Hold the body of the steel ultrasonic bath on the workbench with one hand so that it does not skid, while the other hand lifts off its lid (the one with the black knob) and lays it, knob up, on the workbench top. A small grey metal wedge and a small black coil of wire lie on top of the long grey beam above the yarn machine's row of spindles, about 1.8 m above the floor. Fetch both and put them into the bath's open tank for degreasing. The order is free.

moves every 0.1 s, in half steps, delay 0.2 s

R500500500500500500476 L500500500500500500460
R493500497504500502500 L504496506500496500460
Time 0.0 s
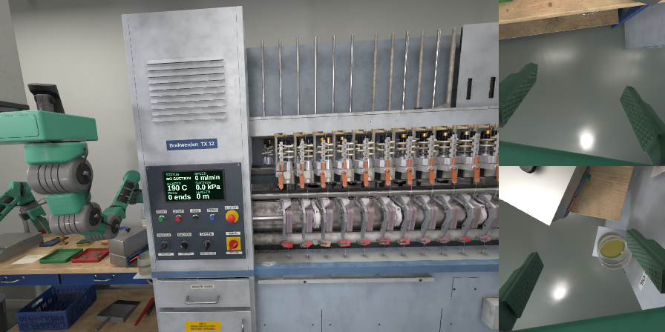C507 R312611535489599513592505538104e336587441 L214611494508597524591502460104e228589394

R482502492509500504500 L512490517503490499460
R461506480519502506500 L525478533504480500500
R437506469529502509500 L536464551506470501500
R417508460538502513500 L548454568509460500460
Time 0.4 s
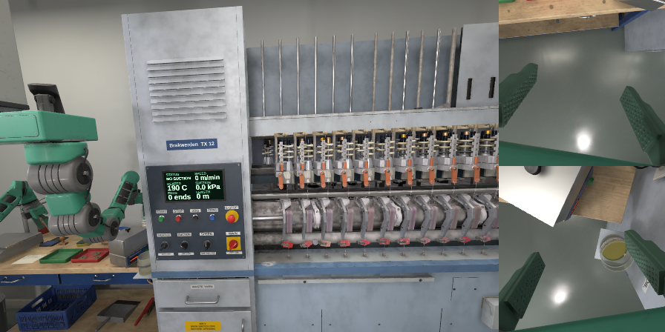C507 R307612532486597522593505537087e335590437 L218608499506596527595503469093e227589397

R408506456544502515500 L557448578510456498463
R405506453545502516500 L560446582510454498500
R401502451548502515500 L559442584512452499500
R403502452547502517500 L557444583511450500500
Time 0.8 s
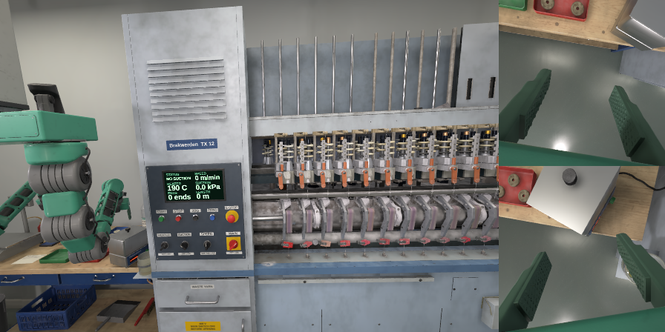C507 R290613524479586546593503537080e337599416 L227599512498595532600503496062e226589411

R406500451547502517500 L556446580511452500500
R409500453545502516500 L555446577512454499500
R415498455544502515500 L550450569510458498500
R431498462535500514500 L540460557507466499500
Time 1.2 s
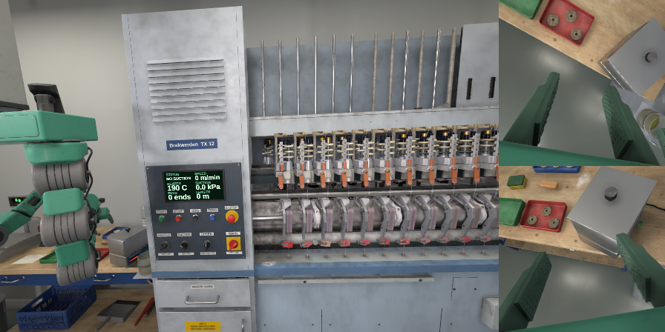C507 R271613514472564572593500536080e345602399 L239588529486592537595502530052e231584430

R451498473525500509500 L528472539506476501500
R473500486513500506500 L515486520504488500500
R489500495505500502500 L506494507503496499500
L501500503
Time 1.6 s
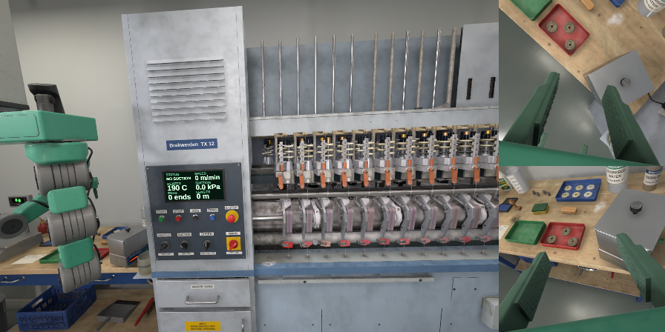C507 R260613508469548582593500536080e350603395 L245582537480591537588500547052e236579440

hold
hold
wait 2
B502500494
B508501480
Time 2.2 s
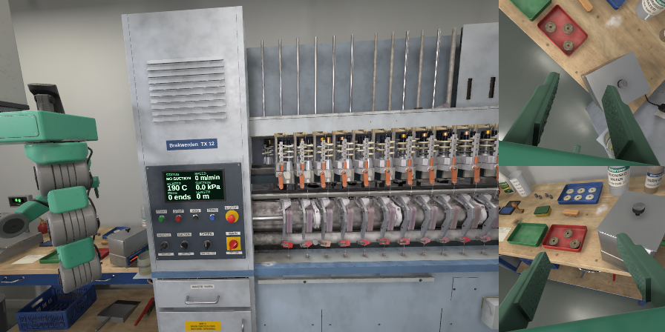C507 R260613508468547582593500536080e350603395 L246582538480591537588500548052e236579440

B515502462
B520503447
B522503440
B522503441
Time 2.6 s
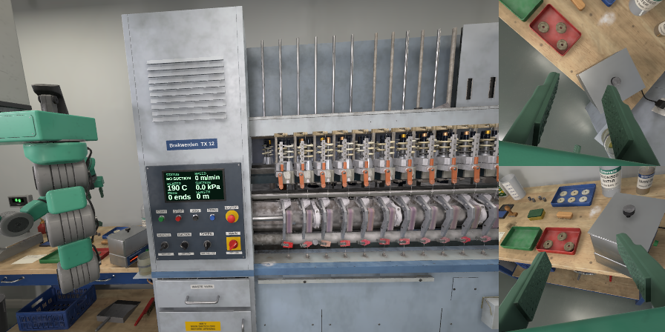C507 R268613514475547585596500528080e349603394 L256582545483591539591500541052e240579450

B519503450
B512502467
B505501486
hold
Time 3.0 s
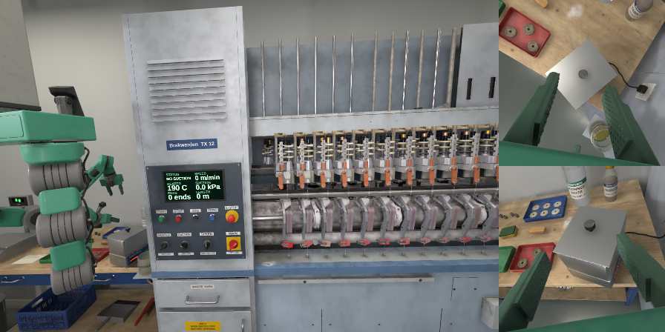C507 R285613524489547588599500513080e346603393 L278582556489591541597500525052e247579464

hold
hold
hold
hold
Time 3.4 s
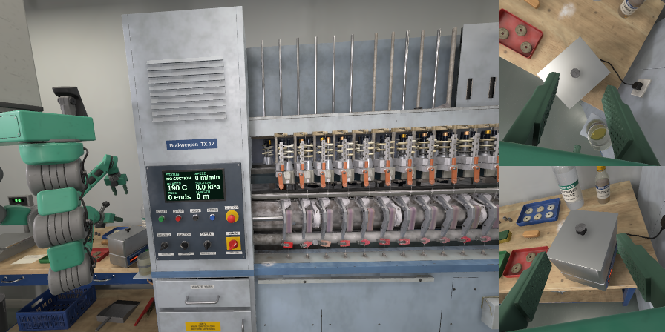C507 R286613524490547588599500511080e346603393 L280582557490591541597500524052e247579464

R500502500 L500502500
R500510500e500510500 L500510500e500510500
R500520500e500522500 L500520500e500520500
R500532500e500534500 L500532500e500532500
R500540500e500540500 L500540500e500540500
